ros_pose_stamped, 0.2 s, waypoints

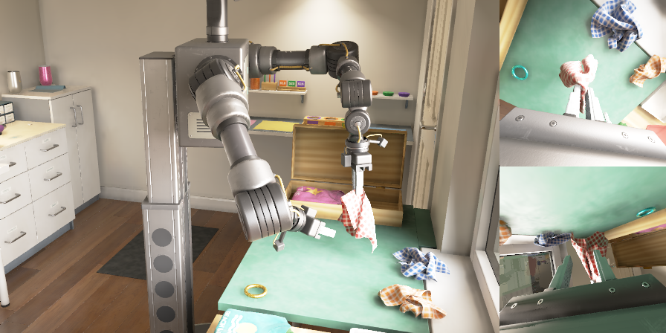R 367 -172 136, 69 55 -47, -63 77 -1, 40. L 470 -68 223, 7 -1 -100, 18 -98 3, 11. Base. Camera 209 -1473 742, -4 95 -31, 100 4 1
right_pose: {position: {x: 0.3673, y: -0.1724, z: 0.1362}, orientation: {x: -0.291, y: 0.806, z: 0.168, w: 0.487}}
right_gripper: {position: 0.0403}
left_pose: {position: {x: 0.4703, y: -0.0685, z: 0.2234}, orientation: {x: 0.995, y: 0.088, z: 0.036, w: 0.010}}
left_gripper: {position: 0.0111}
base: {forward: 0.0000, left: 0.0000, turn_left: 0.000}

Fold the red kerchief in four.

right_pose: {position: {x: 0.3740, y: -0.1602, z: 0.1504}, orientation: {x: -0.272, y: 0.796, z: 0.166, w: 0.514}}
left_pose: {position: {x: 0.4721, y: -0.0664, z: 0.2412}, orientation: {x: 0.989, y: 0.145, z: 0.032, w: 0.012}}
left_gripper: {position: 0.0067}
base: {forward: -0.0002, left: 0.0000, turn_left: 0.000}
